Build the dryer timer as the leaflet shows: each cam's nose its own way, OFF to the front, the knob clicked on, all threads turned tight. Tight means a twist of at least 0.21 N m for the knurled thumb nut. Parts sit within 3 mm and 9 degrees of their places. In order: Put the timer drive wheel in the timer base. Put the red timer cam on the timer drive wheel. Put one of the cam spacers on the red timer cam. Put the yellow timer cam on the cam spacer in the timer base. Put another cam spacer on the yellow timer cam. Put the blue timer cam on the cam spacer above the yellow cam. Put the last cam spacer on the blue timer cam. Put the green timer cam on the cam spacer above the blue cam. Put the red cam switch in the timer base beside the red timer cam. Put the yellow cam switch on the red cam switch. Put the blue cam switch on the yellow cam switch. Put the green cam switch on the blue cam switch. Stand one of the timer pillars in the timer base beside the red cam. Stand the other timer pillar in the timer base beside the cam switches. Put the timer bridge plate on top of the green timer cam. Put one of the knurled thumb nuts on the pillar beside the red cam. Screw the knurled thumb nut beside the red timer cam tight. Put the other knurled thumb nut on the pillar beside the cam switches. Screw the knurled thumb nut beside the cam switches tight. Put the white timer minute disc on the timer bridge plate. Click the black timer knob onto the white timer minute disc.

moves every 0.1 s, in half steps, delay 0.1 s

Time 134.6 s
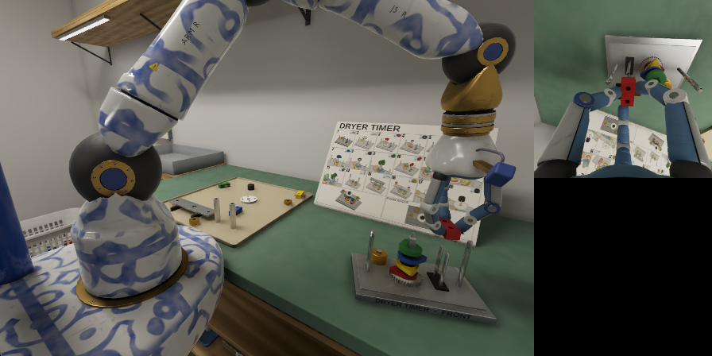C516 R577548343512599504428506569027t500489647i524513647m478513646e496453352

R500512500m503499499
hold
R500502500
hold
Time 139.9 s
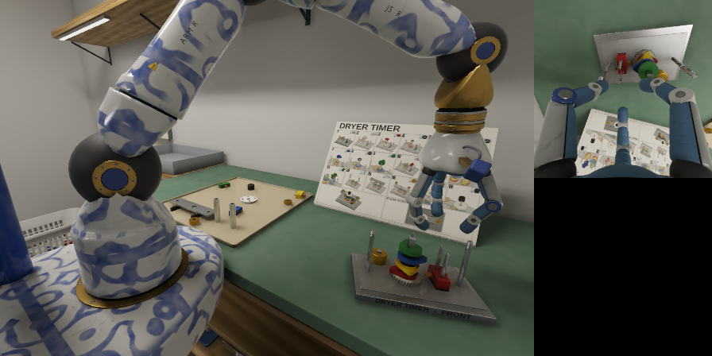C516 R572545349509599505443501582051t500468647i530517647m472516647e492451354

R443506561504558510500
R441508563502562510500
R441508565502562510500
R439510565502562510500
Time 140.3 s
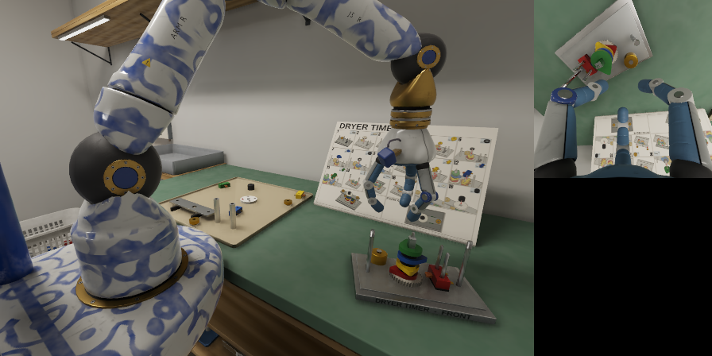C516 R561546361505600504480497598050t500467647i529517647m471516647e485449358

R441508563502562508500e463492531
R441508563502562508500
R441510565500562508500
R441510565500562510500
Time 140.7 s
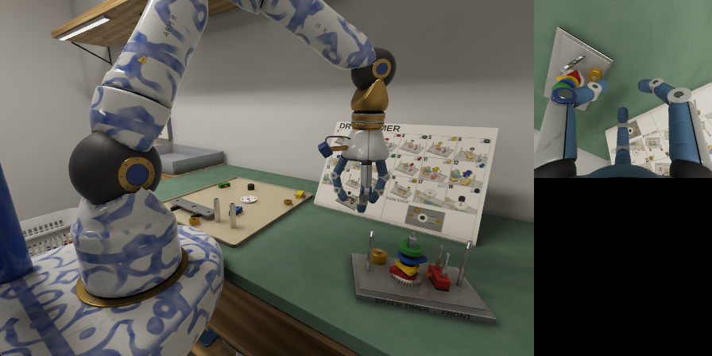C516 R546548376501600503532497595050t500467647i529517647m471516647e474446366

R439508565500562510500
R441508563498562508500
R441508561498562508500
R441508565498564508500e465506531
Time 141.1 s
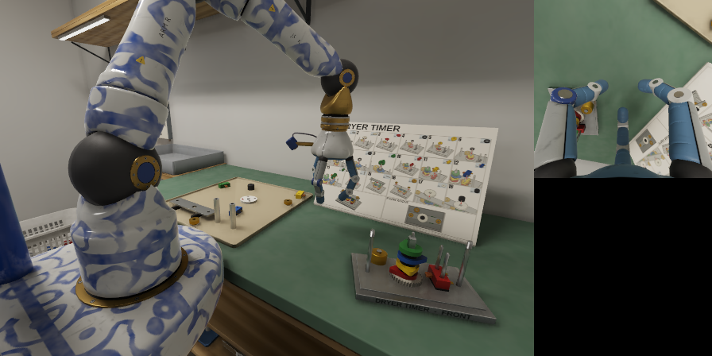C516 R534550389497600502568500573050t500467647i529517647m471516647e468446369

R445508565496562508500e465510537
R451510569496562508500e471516539
R459510575496564506500
R469508579494564506500
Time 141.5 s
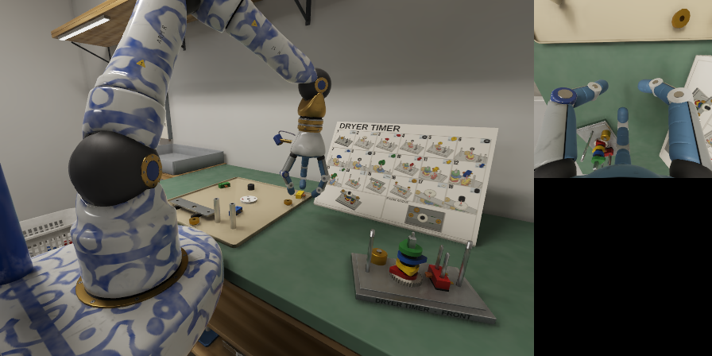C516 R522552404493600501594506533050t500467647i529517647m471516647e461448377

R481508582494562508500
R493510586496562508500
R503510586494560506500
R516508588494558504500
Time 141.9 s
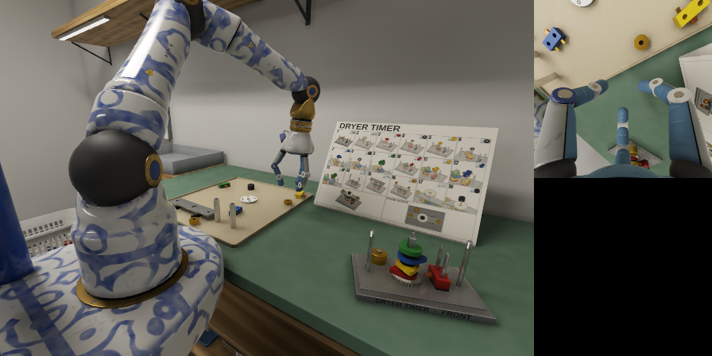C516 R519554425489599500597511480050t500467647i529516647m471516647e459459393

R526508592494556504500
R530508592494556504500
R532508589494556504500e541576549
R531512583494552504500
